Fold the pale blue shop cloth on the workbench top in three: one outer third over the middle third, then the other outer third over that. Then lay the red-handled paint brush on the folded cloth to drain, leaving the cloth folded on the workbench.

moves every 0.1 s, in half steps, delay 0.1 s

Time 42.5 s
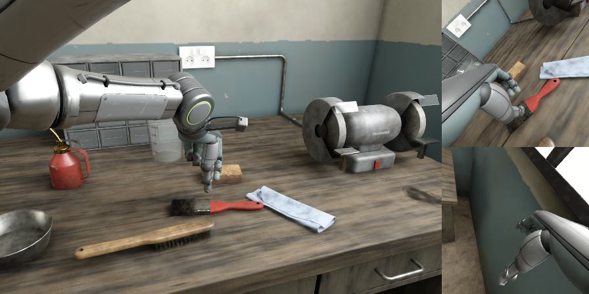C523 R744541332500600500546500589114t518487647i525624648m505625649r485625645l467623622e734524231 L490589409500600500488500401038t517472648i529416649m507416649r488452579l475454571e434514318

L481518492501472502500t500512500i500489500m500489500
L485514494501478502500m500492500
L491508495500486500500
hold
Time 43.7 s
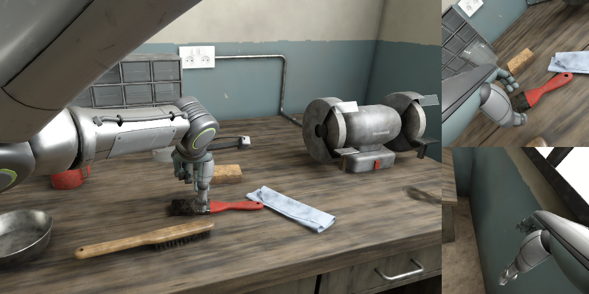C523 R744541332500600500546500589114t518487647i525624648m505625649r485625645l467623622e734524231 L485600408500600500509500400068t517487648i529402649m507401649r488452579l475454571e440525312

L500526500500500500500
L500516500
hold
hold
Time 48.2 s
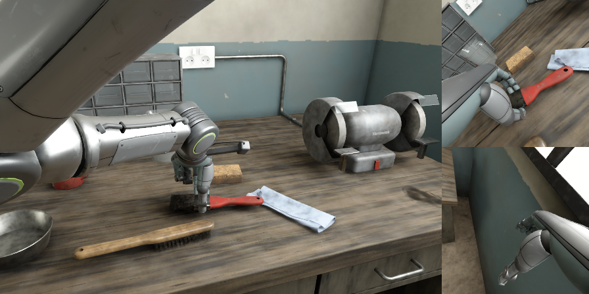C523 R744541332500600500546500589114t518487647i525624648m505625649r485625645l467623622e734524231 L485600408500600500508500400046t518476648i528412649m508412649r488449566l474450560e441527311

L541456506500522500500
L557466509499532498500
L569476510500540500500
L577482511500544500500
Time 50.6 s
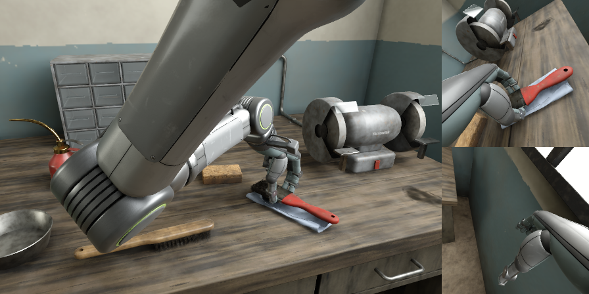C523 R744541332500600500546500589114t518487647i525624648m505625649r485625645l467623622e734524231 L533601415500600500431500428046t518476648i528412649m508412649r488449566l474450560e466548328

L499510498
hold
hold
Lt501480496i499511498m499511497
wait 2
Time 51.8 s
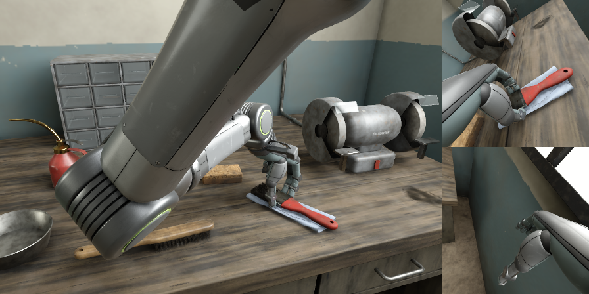C523 R744541332500600500546500589114t518487647i525624648m505625649r485625645l467623622e734524231 L533603415500600500431500428055t518480648i528408649m508407649r488451573l474453567e467549327

Lt500502500i500499500m500499500r500500502l500500502
Lr500500502l501500502
L499496498t500501500i500499500m500499500r500500502l501500502
L499488498i500499500r500500502
L500476497r500500502l500500501
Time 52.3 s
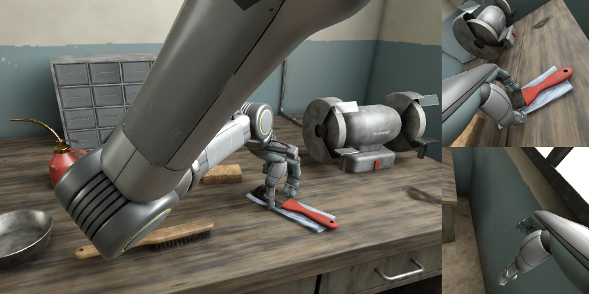C523 R744541332500600500546500589114t518487647i525624648m505625649r485625645l467623622e734524231 L533603415500600500431500428061t518484648i528405649m508405649r488451576l475453570e467549327

L499460496500502500500r500501502
L501442489t500503500i500497500m500497500
L506424478t500507500i500493500m500494500
L510408464t500508500i500492500m500492500
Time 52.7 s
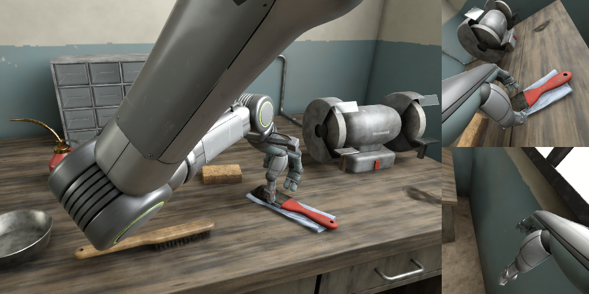C523 R744541332500600500546500589114t518487647i525624648m505625649r485625645l467623622e734524231 L534596414500600500431500428066t518486648i528403649m508402649r488452579l474453571e463545329

L514396453i500494500
L515390448
L517388446500500500500
L514402453
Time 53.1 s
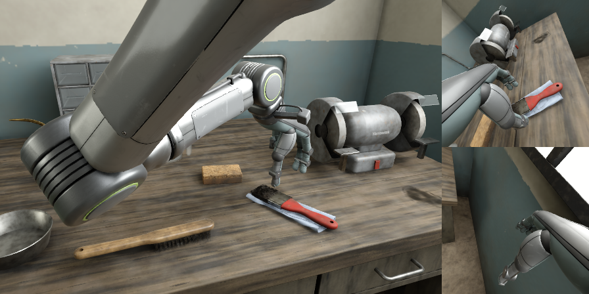C523 R744541332500600500546500589114t518487647i525624648m505625649r485625645l467623622e734524231 L536579407500600500431500428079t518493648i528396649m508395649r488452579l474453571e455538332

L512422463
L506450475
L505474486
L501490494
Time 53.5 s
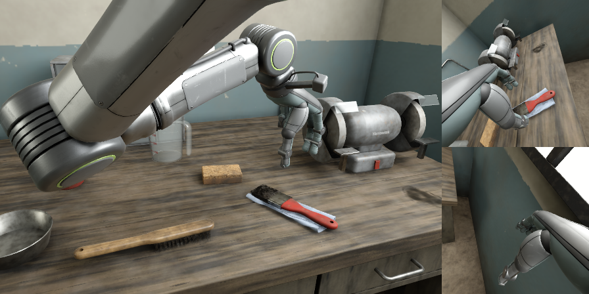C523 R744541332500600500546500589114t518487647i525624648m505625649r485625645l467623622e734524231 L538567401500600501431501428080t518493648i528396649m508395649r488452579l474453571e451532335

hold
hold
hold
L499498498
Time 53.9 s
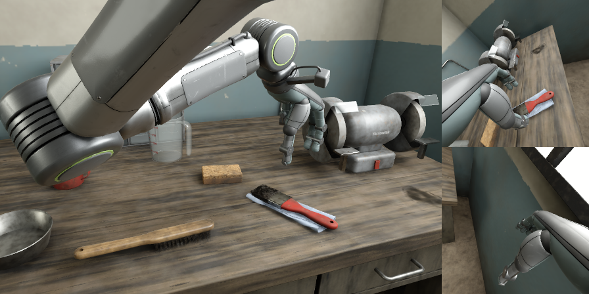C523 R744541332500600500546500589114t518487647i525624648m505625649r485625645l467623622e734524231 L538566401500600500431500428080t518493648i528396649m508395649r488452579l474453571e451532336

hold
hold
hold
hold
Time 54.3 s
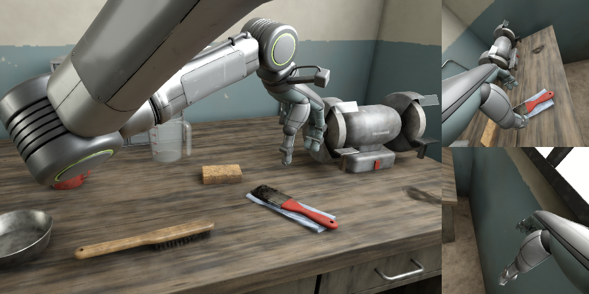C523 R744541332500600500546500589114t518487647i525624648m505625649r485625645l467623622e734524231 L538566401500600500431500428080t518493648i528396649m508395649r488452579l474453571e451532336

hold
hold
hold
hold
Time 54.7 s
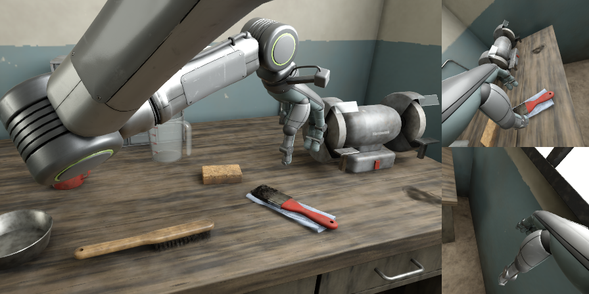C523 R744541332500600500546500589114t518487647i525624648m505625649r485625645l467623622e734524231 L538566401500600500431500428080t518493648i528396649m508395649r488452579l474453571e451532336

done
